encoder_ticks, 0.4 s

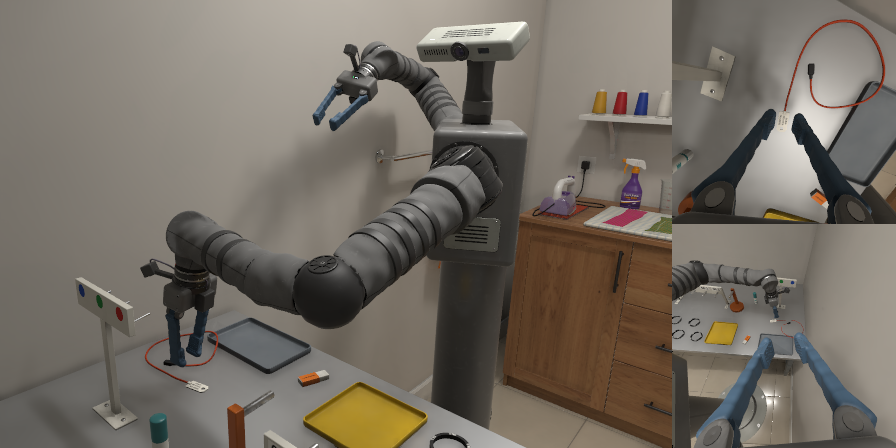R joints 142 58 -99 135 -77 51 -6, 370 -42 498, 39 72 -58, 92 -32 21, 33. L joints 54 61 -58 101 -141 101 -10, 542 374 72, 16 -4 -99, -24 -97 0, 27. Camera 49 1190 593, 22 -94 -27, -97 -24 1
3661,2712,925,3586,1167,2629,1977,33,2658,2744,1394,3198,445,3195,1930,27

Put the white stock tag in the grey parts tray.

3663,2712,924,3587,1164,2631,1983,33,2649,2741,1393,3194,444,3184,1934,27
